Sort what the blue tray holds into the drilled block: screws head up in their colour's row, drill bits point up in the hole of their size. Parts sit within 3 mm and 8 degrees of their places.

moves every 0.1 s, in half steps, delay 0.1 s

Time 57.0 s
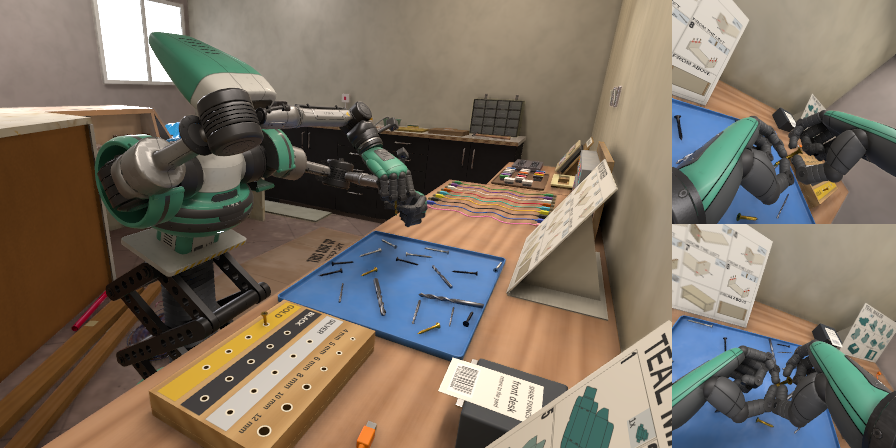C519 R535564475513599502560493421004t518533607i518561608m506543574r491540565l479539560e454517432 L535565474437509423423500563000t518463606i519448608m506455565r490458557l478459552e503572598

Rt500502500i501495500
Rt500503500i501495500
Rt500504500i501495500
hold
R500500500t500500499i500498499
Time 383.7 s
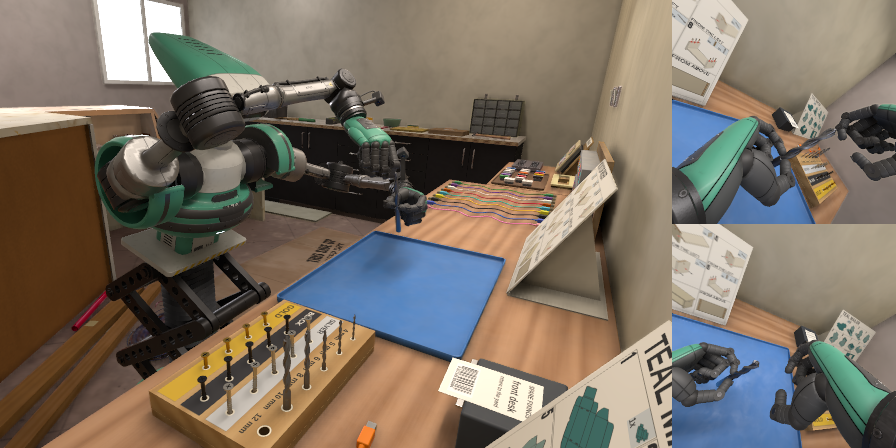C519 R524548467506600494561491421015t517526606i517568607m507543574r490540566l478540559e449513426 L535565474437509423423500564001t518466606i519444608m506455563r490457556l478459551e503575598

R539512530495500503500
R529508522
R515506513
R504502504
hold
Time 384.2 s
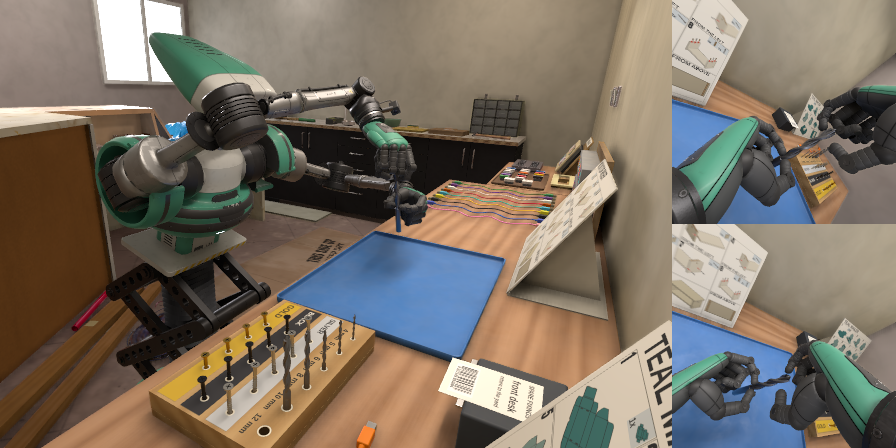C519 R533551473503599489562489422015t517526606i517568607m507543574r490540566l478540559e455515438 L535565474437509423423500564001t518466606i519444608m506455563r490457556l478459551e503575598

hold
hold
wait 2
R500500500t500505500i500495500
R500502500
hold
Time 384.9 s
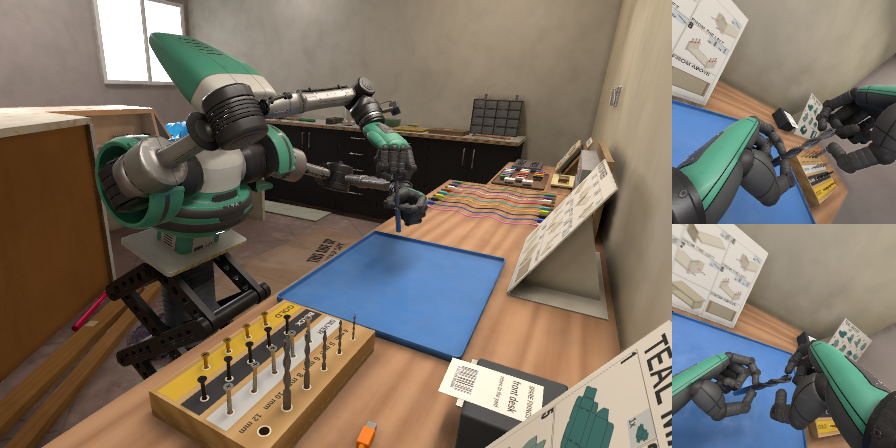C519 R533551473504599489562489422011t517528607i517566608m507543574r490540566l478540559e455515438 L535565474437509423423500564001t518466606i519444608m506455563r490457556l478459551e503575598

Ri500495500
Rt500501500
Rt500502500i500495500
Rt500503500i500495500
Rt500503500i500495500
